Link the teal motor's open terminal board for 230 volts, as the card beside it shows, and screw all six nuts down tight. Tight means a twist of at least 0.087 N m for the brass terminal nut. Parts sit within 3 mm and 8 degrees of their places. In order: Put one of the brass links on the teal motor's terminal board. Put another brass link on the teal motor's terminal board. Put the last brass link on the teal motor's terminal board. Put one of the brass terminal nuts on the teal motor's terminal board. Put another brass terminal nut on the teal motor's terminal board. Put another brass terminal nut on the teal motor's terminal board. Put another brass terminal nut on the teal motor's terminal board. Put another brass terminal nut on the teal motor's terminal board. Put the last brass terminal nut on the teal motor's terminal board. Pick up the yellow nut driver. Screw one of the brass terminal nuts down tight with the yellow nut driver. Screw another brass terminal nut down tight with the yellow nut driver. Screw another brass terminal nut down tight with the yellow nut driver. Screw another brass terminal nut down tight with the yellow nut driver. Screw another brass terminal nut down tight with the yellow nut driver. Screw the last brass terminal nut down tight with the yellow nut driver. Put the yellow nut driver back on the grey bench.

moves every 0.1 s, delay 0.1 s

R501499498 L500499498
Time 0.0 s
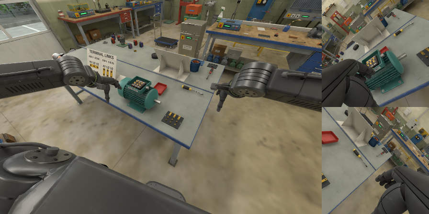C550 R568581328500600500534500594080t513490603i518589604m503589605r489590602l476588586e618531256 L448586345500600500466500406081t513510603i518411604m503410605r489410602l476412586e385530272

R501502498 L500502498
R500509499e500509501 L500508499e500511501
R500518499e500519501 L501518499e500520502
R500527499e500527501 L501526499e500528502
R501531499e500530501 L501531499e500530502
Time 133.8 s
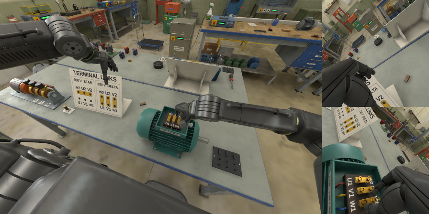C550 R527602319500600500457499590009t513524605i513554605m505537561r492534556l482533550e608555271 L450565351500600500487500401081t513510603i518411604m503410605r489410602l476412586e390522278

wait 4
R502500498
hold
hold
hold
R500499499
hold
Rt500496501i500505502m500500504
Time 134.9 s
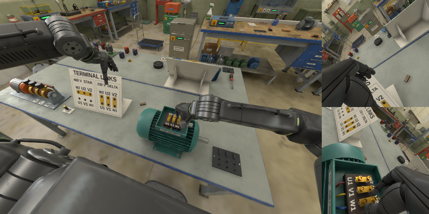C550 R527602319500600500457500590008t513524605i513554605m505536562r492533556l482533550e608555271 L450565351500600500487500401081t513510603i518411604m503410605r489410602l476412586e390522278

Rt500486502i501515503m499502517r500499511l501498505
Rt500474500i500526500m498519535r499511534l501500523
Rt500470498i503526498m497546538r498536545l498521539
Rt500478497i505520497m499546525r498557533l493550532
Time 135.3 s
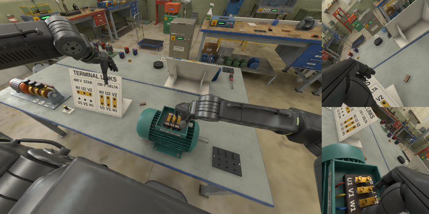C550 R527602319500600500457500590029t512512606i513569608m504539581r491532569l483530557e608555271 L450565351500600500487500401081t513510603i518411604m503410605r489410602l476412586e390522278

Rr499543514l494553513
Rt500496499m501516500r500524500
Rr500509498l500513495
R502498498500501500500t500502500i500498500m500498499r500500499l500492503
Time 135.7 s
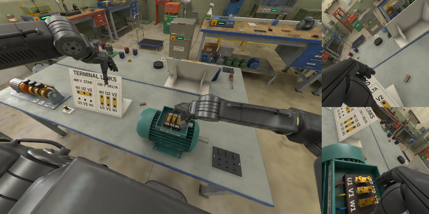C550 R527602319500600500457500590080t512490604i518587605m503585606r490585603l476584588e608555271 L450565351500600500487500401081t513510603i518411604m503410605r489410602l476412586e390522278

R507491499500504500500t500508501i500492500m500489499r500492499l500491504
R515482500500507500500t500512501i500489500r500488500
R532477502499510500500t500514500m500488500r500488500l500493502
R547477503499511500500t500512500i500491499m500489500r500488500l500492501
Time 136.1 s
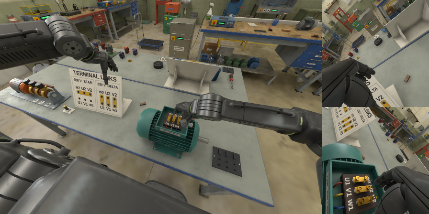C550 R529600319500600500460500592068t513497604i518578606m504579605r490581602l476577591e609554270 L450565351500600500487500401081t513510603i518411604m503410605r489410602l476412586e390522278

R559480503499512500500t500505500i500495500m500495500r500495500e531484465
R564484503499512500500t500505500i500495500m500495500r500495500
R565487504499512500500t500504500i500498500m500499500
R565490505499511500500t501514499i500494500m500497500
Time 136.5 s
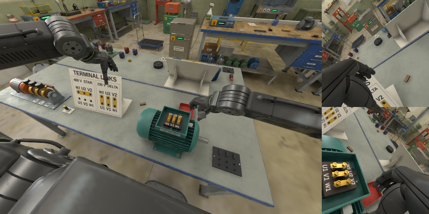C550 R543593320499600499472500596050t513507604i518571605m504570605r490571602l476569592e619549259 L450565351500600500487500401081t513510603i518411604m503410605r489410602l476412586e390522278

R565492505499511499500t500502500i500499500m500499500
R566493504499512499500t501511499i500493500m500496500
R566495504499512499500t500495500i500501500m499500500
R566495504500512500500e511497469
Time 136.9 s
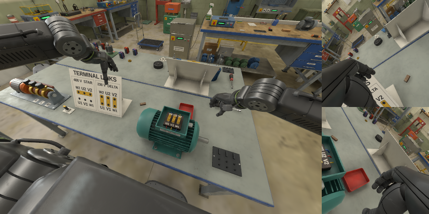C550 R566590322499600498485502599039t513516604i518567605m504568605r490569602l476569592e626548246 L450565351500600500487500401081t513510603i518411604m503410605r489410602l476412586e389522278

R566496504500511500500m500502500e509497473
R566496504500511499500e507497477
R566497505499512499500e505499482
R565498505499512499500e504500485
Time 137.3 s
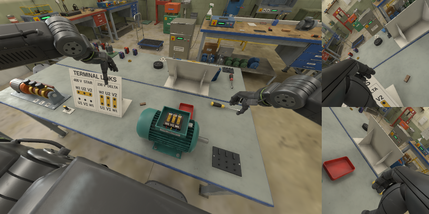C550 R591589324499600498500502600043t513512604i518568605m503568605r490569602l476569592e629547236 L450565351500600500487500401081t513510603i518411604m503410605r489410602l476412586e389522278

R565498505499512499500e503501488
R565498504499512499500e502501491
R565498504499511499500e501500495
R563499504499511499500e500500500
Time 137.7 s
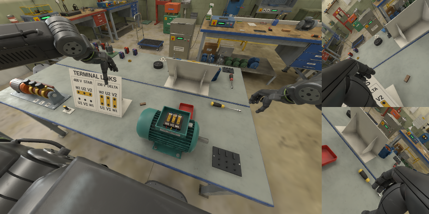C550 R614588326498600496514504599043t513512604i518568605m503568605r490569602l476569592e631547231 L450565351500600500487500401081t513510603i518411604m503410605r489410602l476412586e389522278

R555499503500511499500e499499503
R542500502500511499500
R525500501500508499500
hold
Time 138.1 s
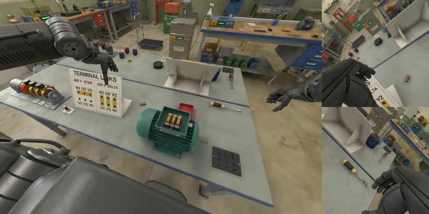C550 R631588327498600495525505597043t513512604i518568605m503568605r490569602l476569592e630547231 L450565351500600500487500401081t513510603i518411604m503410605r489410602l476412586e389522278

hold
hold
hold
hold
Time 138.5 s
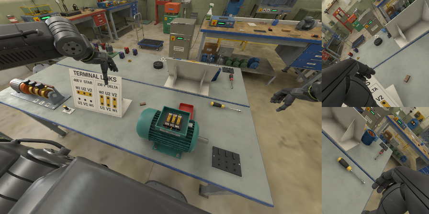C550 R636588328498600495530505595043t513512604i518568605m503568605r490569602l476569592e630547232 L450565351500600500487500401081t513510603i518411604m503410605r489410602l476412586e389522278

hold
R499499500
hold
hold
R499499499
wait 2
B502501500
B510506500
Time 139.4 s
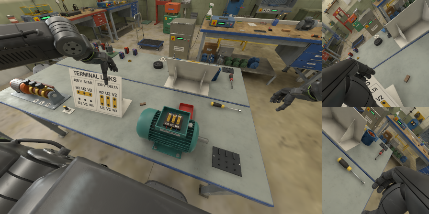C550 R636588328499600495530505595043t513512604i518568605m503568605r490569602l476569592e630547232 L450565351500600500487500401081t513510603i518411604m503410605r489410602l476412586e389522278

B520513500
B531519500
B539524500
B547528500
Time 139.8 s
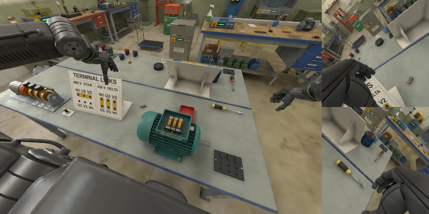C549 R636588329498600496530504595043t513512604i518568605m503568605r490569602l476569592e630547235 L450565352500600500487500401081t513510603i518411604m503410605r489410602l476412586e389522280

B552532500
B554533500
B554534500
B552532500
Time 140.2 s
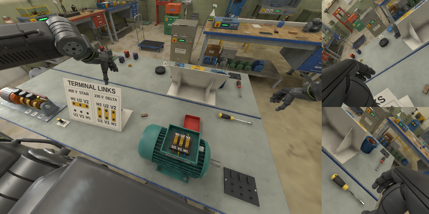C550 R636588328498600495530505595043t513512604i518568605m503568605r490569602l476569592e630547232 L450565352500600500487500401081t513510603i518411604m503410605r489410602l476412586e389522278

B548529500
B541525501
B533520500
B523514500
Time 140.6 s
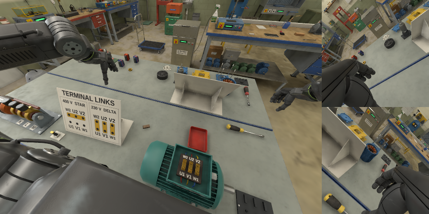C550 R636588327499600495530505595043t513512604i518568605m503568605r490569602l476569592e630547233 L450565351500600500487500401081t513510603i518411604m503410605r489410602l476412586e389522279

B512508500
hold
hold
hold
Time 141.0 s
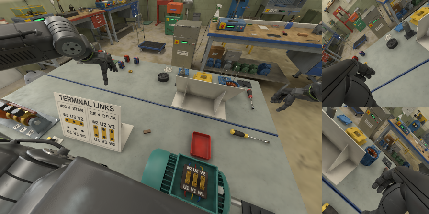C550 R636588327499600495530505595043t513512604i518568605m503568605r490569602l476569592e631547230 L450565351500600500487500401081t513510603i518411604m503410605r489410602l476412586e389522276

hold
hold
hold
hold
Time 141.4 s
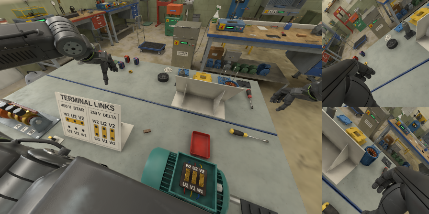C550 R636588328498600495530505595043t513512604i518568605m503568605r490569602l476569592e630547232 L450565352500600500487500401081t513510603i518411604m503410605r489410602l476412586e389522278

hold
hold
hold
hold
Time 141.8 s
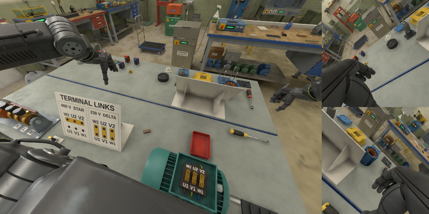C550 R636588328499600495530505595043t513512604i518568605m503568605r490569602l476569592e630547232 L450565351500600500487500401081t513510603i518411604m503410605r489410602l476412586e389522278

hold
R500509499
R500521498
R501538498500501500500
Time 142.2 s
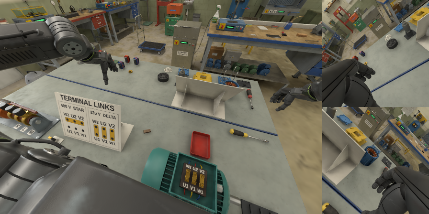C550 R636589328499600495530505595043t513512604i518568605m503568605r490569602l476569592e630547232 L450565351500600500487500401081t513510603i518411604m503410605r489410602l476412586e389522278

R501551498
R502558498
R501561498500501500500
R501561498e496520507
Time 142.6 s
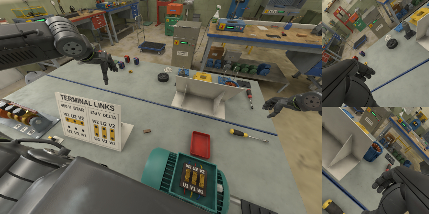C550 R636604328498600495531505595043t513512604i518568605m503568605r490568602l476569592e630553233 L450565351500600500487500401081t513510603i518411604m503410605r489410602l476412586e389522278

R501560498e495520509
R501560498500501500500e494520511
R501560498e493521513
R501552498
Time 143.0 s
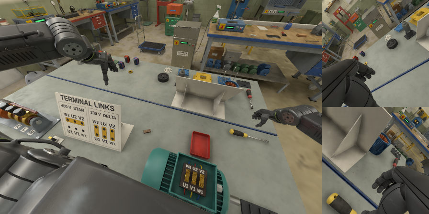C550 R637625328498600495532506595044t513512604i518568605m503568605r490568602l476569592e629560235 L450565351500600500487500401081t513510603i518411604m503410605r489410602l476412586e389522278

R501542498501501499500
R500530499
R500521498
R500511499500501500500
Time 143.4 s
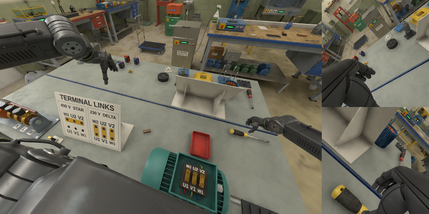C550 R637641327498600495533505594044t513512604i518568605m503568605r490568602l476569592e626565238 L450565351500600500487500401081t513510603i518411604m503410605r489410602l476412586e389522278

R500504499
R500501499
hold
hold
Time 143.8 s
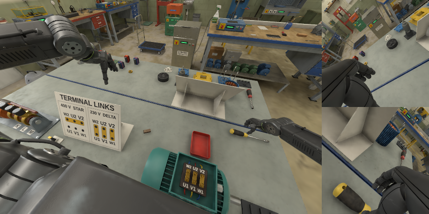C550 R637644327498600495534505594044t513512604i518568605m503568605r490568602l476569592e626567239 L450565351500600500487500401081t513510603i518411604m503410605r489410602l476412586e389522278

R499504500
R498510501
R498520501
R498528502
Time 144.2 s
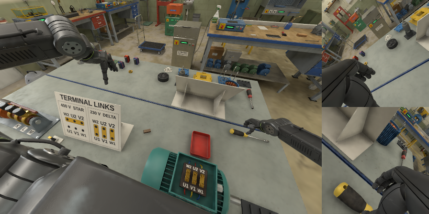C550 R637646328498600495534505594044t513512604i518568605m503568605r490568602l476569592e625568240 L450565351500600500487500401081t513510603i518411604m503410605r489410602l476412586e389522278

R498532501
R498532501
R499526500
R499519500
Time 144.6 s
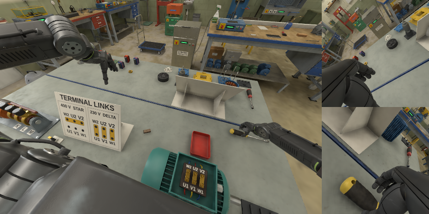C550 R636657328498600495534506594044t513512604i518568605m503568605r490568602l476569592e622573244 L450565351500600500487500401081t513510603i518411604m503410605r489410602l476412586e389522278

R499512499
R500507499
hold
R500501499500499500500
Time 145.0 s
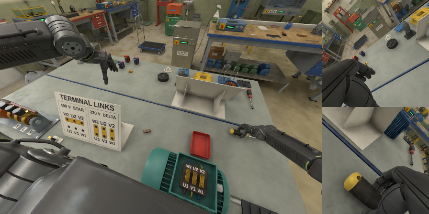C550 R636661329498600495534505594044t513512604i518568605m503568605r490568602l476569592e620576246 L450565351500600500487500401081t513510603i518411604m503410605r489410602l476412586e389522278

hold
hold
hold
Rt500503500i500497500m500497500r500497500l500497500
Rt500505500i500495500m500495500r500495500l500495500
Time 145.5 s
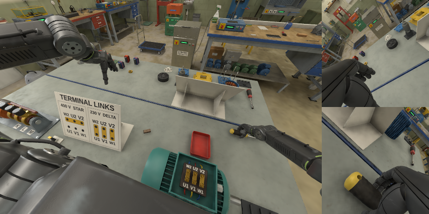C550 R636662329498600495533506594044t513512604i518568605m503568605r490568602l476569592e620577246 L450565351500600500487500401081t513510603i518411604m503410605r489410602l476412586e389522278

Ri500495500r500495500l500495500
Rt500504500i500495500m500495500r500495500l501495500
Rt500504500i500495500m500495500r500495500l501495500
Ri500495500m500495500r500495500l500495500
